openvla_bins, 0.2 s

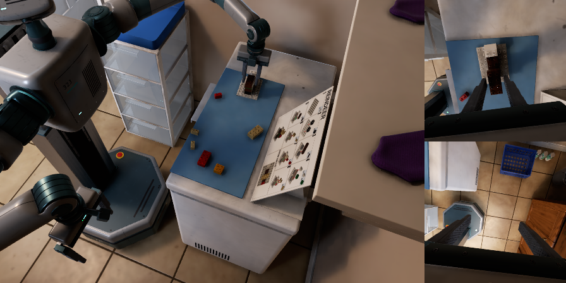R -319 251 840, -2 55 84, -34 78 -52, 128. L 167 -268 1359, -1 55 84, 96 25 -15, 45. Base. Camera 1927, 1 -55 -84

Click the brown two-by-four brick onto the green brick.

128 128 128 128 128 128 255 128 128 128 128 128 128 90 128 128 128
